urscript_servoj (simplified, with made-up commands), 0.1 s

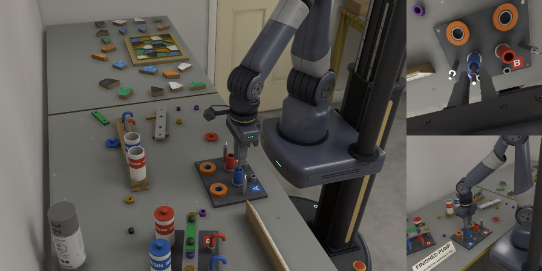R joints -27 17 116 0 47 28, 328 140 103, 0 0 -100, -1 -100 0, 18. Torso joints 420. Base. Camera 702 975 808, -25 -78 -57, -96 30 2
servoj([-0.4791, 0.2962, 2.0276, 0.0049, 0.8206, 0.4809])
rq_move(212)
set_torso([0.420])
set_base([0.000, 0.000, 0.0000])

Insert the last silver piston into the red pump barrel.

servoj([-0.4712, 0.2086, 1.9775, 0.0043, 0.9593, 0.4739])
